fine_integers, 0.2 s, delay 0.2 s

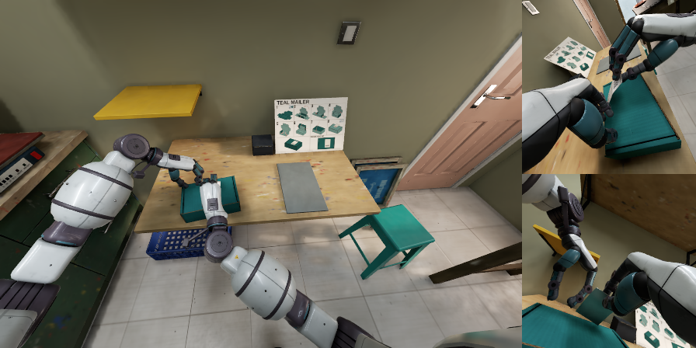R 622 159 960, 88 15 -45, 46 -3 89, 0, tips 21 47 153, 30 65 154, 6 63 154. L 673 258 917, 1 -3 -100, -38 93 -3, 28, tips 21 -34 153, 30 -82 154, 6 -82 154. Base. Head -4 47. Camera 169 -6 1489, 68 -5 -73, -7 -100 0
62231,15858,95952,15372,16356,10951,0,2141,4670,15289,2995,6535,15393,601,6345,15446,67254,25767,91743,-6008,30815,-415,2759,2136,-3409,15322,2976,-8199,15447,589,-8216,15437,0,0,0,-739,8185

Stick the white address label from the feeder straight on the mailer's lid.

62433,15801,95491,14629,16761,10425,51,2082,4892,15232,2987,6366,15333,611,6196,15372,67237,25721,90802,-6009,30816,-415,2813,2153,-3387,15326,2974,-8254,15481,591,-8239,15446,2,-5,0,-745,8182
